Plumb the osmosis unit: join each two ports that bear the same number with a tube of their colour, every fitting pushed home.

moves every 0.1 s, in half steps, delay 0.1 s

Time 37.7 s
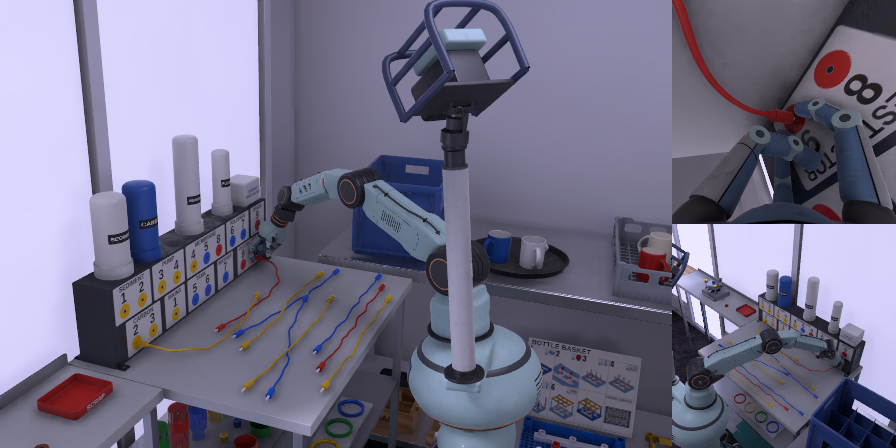C520 R439721772454587518419450531034t500529602i521510646m479510647e519638697

Ri494513501m505512501
R492502501500500502500i503512500m499511500
R500504498504498512500i505508498m495509498
R509508495507498519500i508504498m494506498
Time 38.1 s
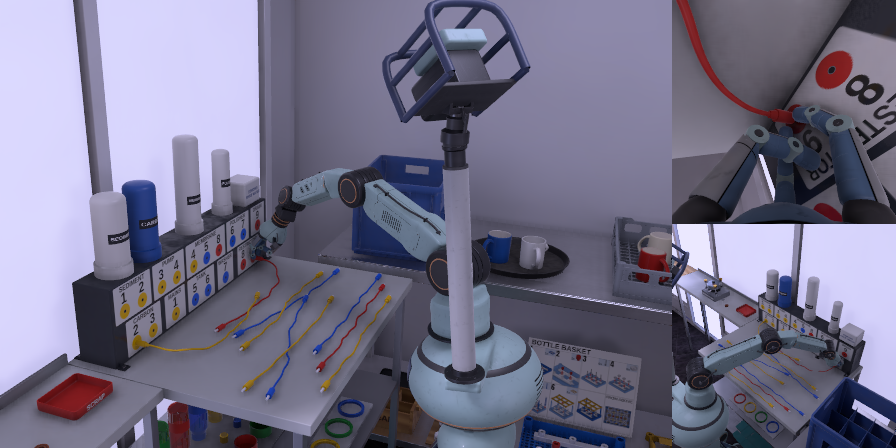C520 R439721772452586518420449531029t500529602i514512646m483512647e519638697

R517508491508500523500i511499498m492502498
R525510490508500525500i512495500m490497499
R525510492510500523500i504496501m497495501
R521508495507502517500i498499502m502497502
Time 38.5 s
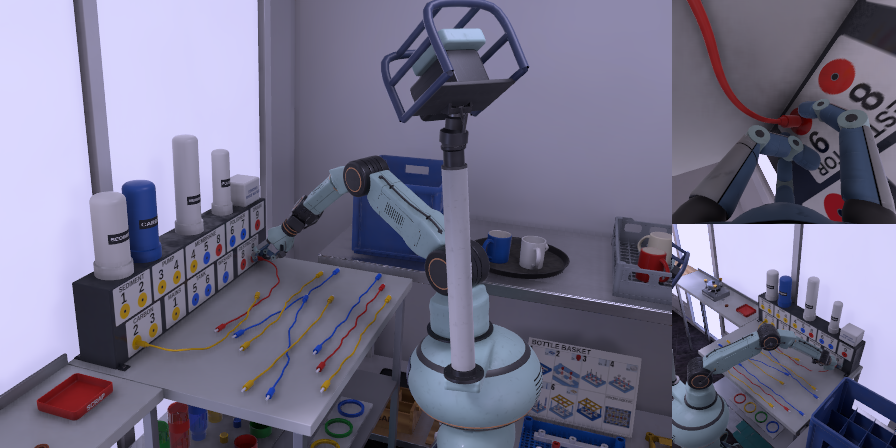C520 R443723770438575523430434527041t500529602i526512645m474514645e523629696

R512504498503502510500
hold
R500500500i498500500
Rm501500500
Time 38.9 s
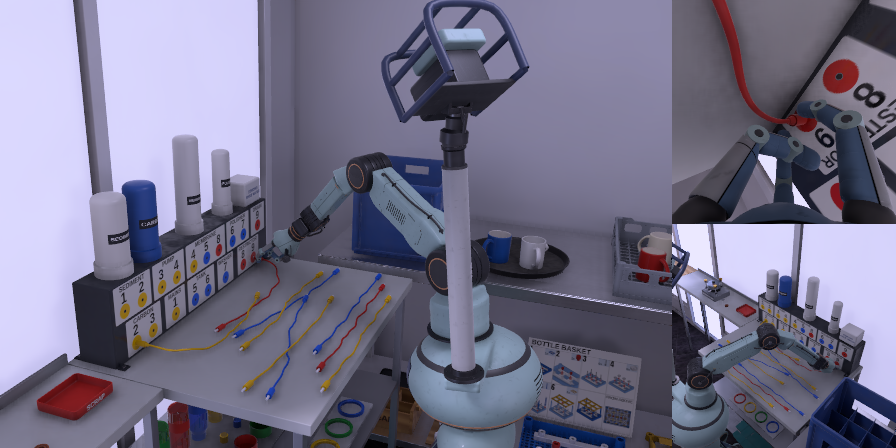C520 R445724770434571526434429525037t500529602i522512647m478512647e525627696

Ri491496500m509495500
Ri486492495m515492494
Ri484491492m516491492
Ri484491491m516491491
Ri485492490m515492490
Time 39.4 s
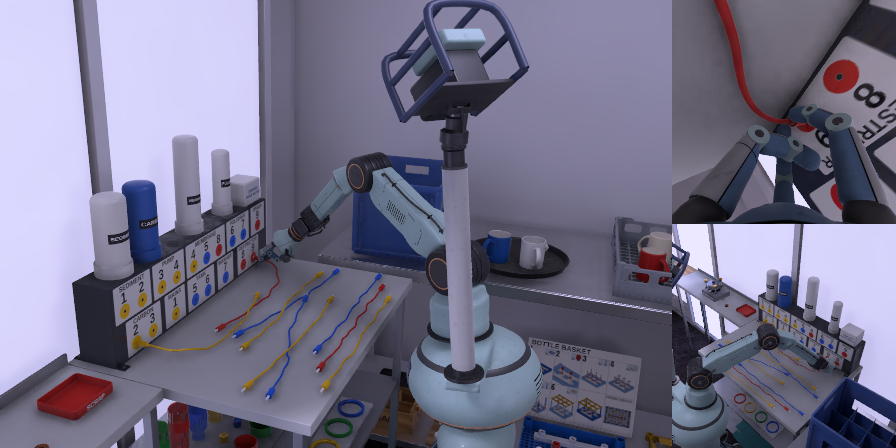C520 R445724770434571525434429525020t500529602i512506644m489506643e525627696

Ri485493489m515493489
Ri485495490m515494490
R502500500m514495490
Rt500499498i485497491m514496491
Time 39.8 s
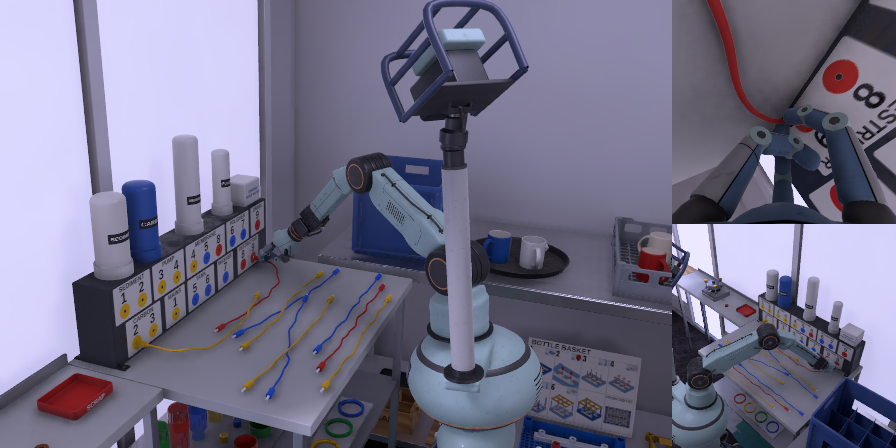C520 R445724770434571525434429525015t500529602i510502641m491502641e525627696

hold
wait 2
R496494503
R491490507
R483490509
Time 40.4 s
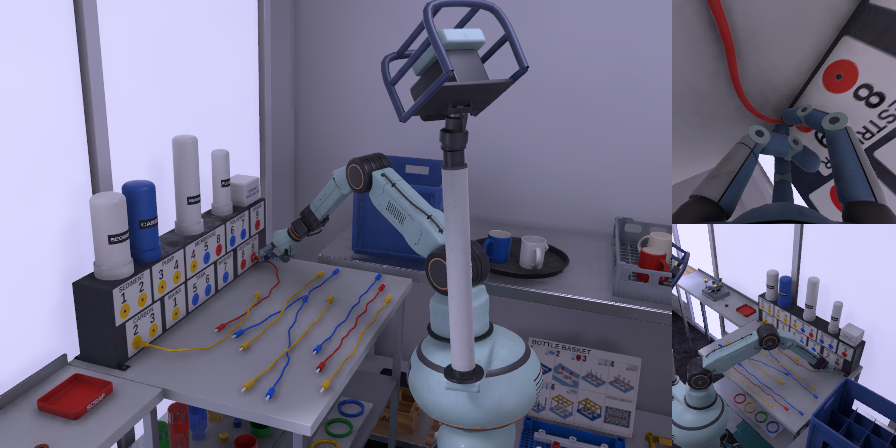C520 R444723770434571525434429525015t500528600i510501641m491501641e525627696

R477494510
R471496510t500501502i485503493m514501493
R469498511t500500499i486506495m513505495
R465498511i485507495m514505495
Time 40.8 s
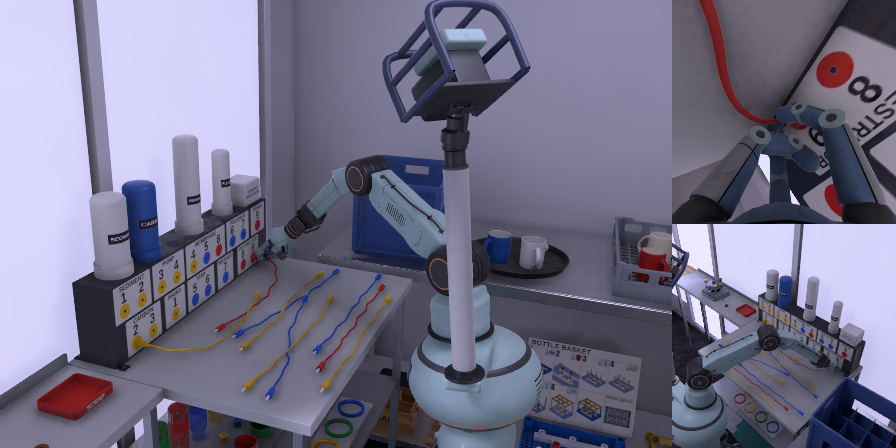C520 R442722772434571525434430526018t500528600i510492637m491493637e524629696

R461496512t500500499i489507498
R467498511m512508498
R473502508
Rt500500501
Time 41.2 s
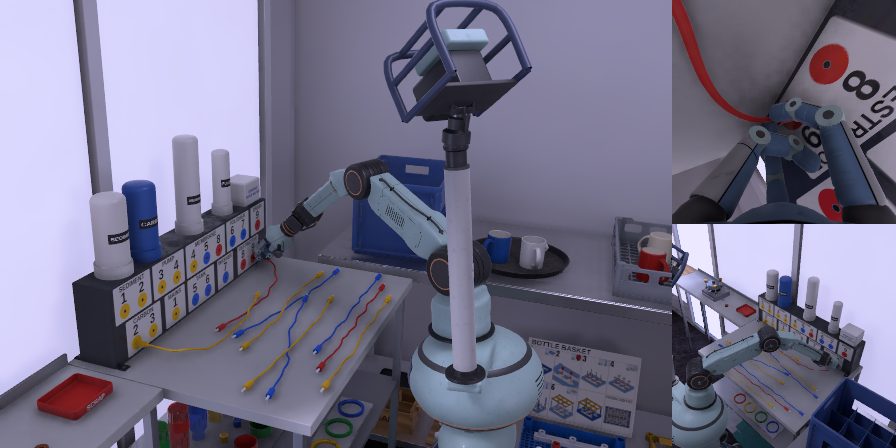C520 R439721773435571525433430526025t500528600i511485633m492486633e522632697

Rt500500502
R481502505i493507501
R490504502m507507500
R502506498t500500501
R513506494t500500499
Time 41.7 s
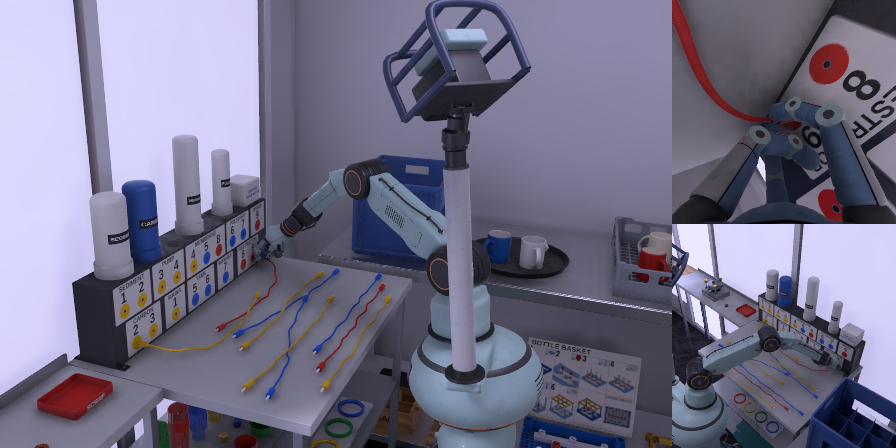C520 R439721773434571525434430526025t500528602i511485633m492486633e522631697

R519506491
R515504494
Rt500500499m508500496
Ri493501497m508501496
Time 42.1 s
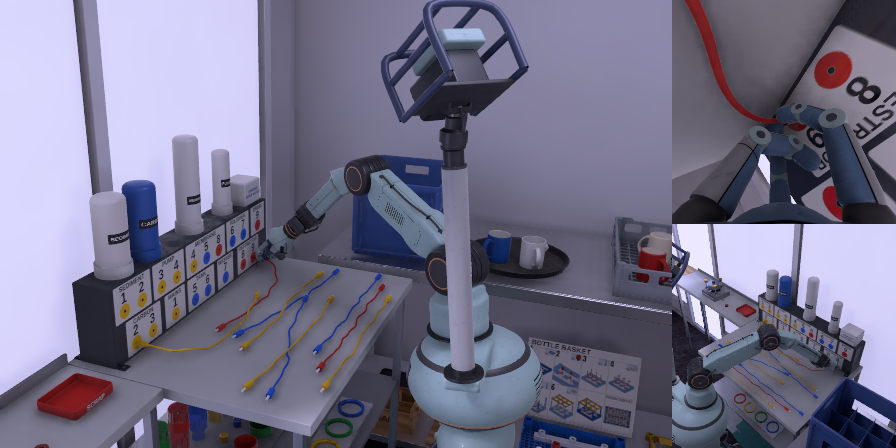C520 R441722771434571526434429525017t500528601i510494638m491495638e524629696

Ri493502498m508502497
Rt500500502i509505504m491505504
Ri510504501m490504501
Ri509502499m491502499
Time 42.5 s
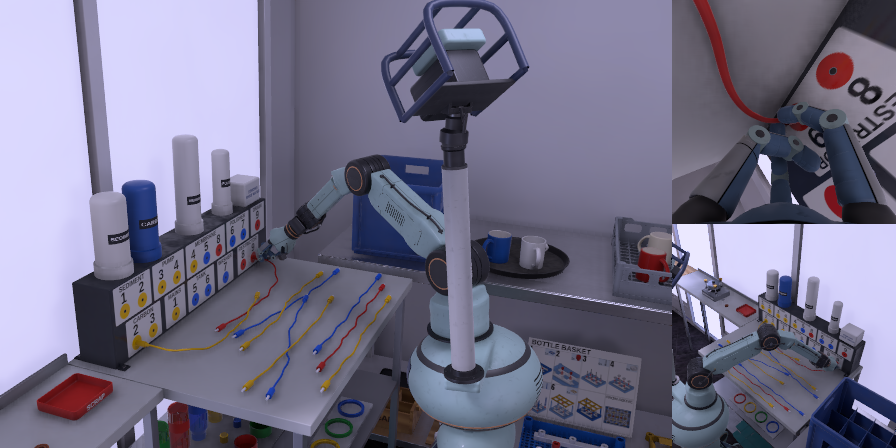C520 R442722771434571525434429525016t500528601i511496639m491497639e524629696

Ri510507502m489507502
Rt500500498i503509505m496508505
Ri497508504m502507504
Ri494505503m506504503
